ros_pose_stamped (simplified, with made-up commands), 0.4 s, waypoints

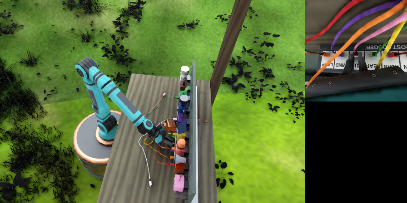R 636 -184 870, 82 -2 -57, -11 97 -21, 13. Base. Camera 663 -923 2198, -14 62 -77, 97 23 2
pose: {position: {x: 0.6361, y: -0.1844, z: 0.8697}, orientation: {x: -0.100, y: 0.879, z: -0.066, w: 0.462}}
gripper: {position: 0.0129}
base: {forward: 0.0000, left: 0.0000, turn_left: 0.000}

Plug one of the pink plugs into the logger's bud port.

pose: {position: {x: 0.6491, y: -0.1827, z: 0.8739}, orientation: {x: -0.099, y: 0.874, z: -0.064, w: 0.471}}
gripper: {position: 0.0000}
base: {forward: -0.0001, left: 0.0000, turn_left: 0.000}
